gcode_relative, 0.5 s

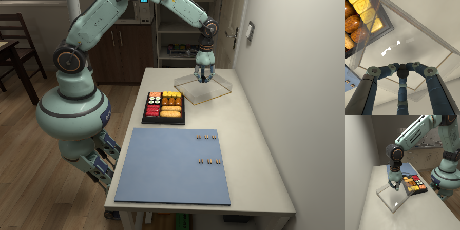R 549 122 122, 0 0 -100, 85 52 0, 15, tips 0 -15 147, 14 8 146, -13 8 146. Base. Camera 424 -834 641, -2 79 -62, 100 3 0

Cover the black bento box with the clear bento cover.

G91 G1 X-82.5 Y-43.2 Z0.2 A0.4 B0.2 C30.9 S0.8
